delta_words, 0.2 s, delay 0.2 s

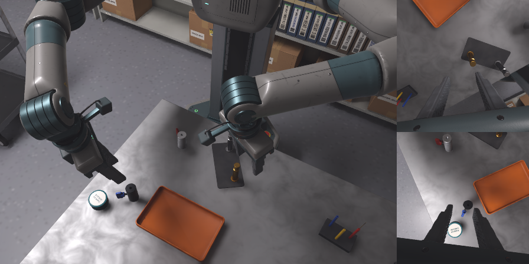R -197 703 409, 25 96 14, 47 0 -88, 45. L 127 705 437, 18 98 11, -54 0 84, 56. Camera 842, 0 80 60, 100 0 0

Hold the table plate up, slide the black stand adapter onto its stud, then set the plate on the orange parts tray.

R right 17 down 25 near 10 tipaway 1 cw 7 tipright 3 L left 28 down 27 away 17 tipaway 1 cw 6 tipright 1
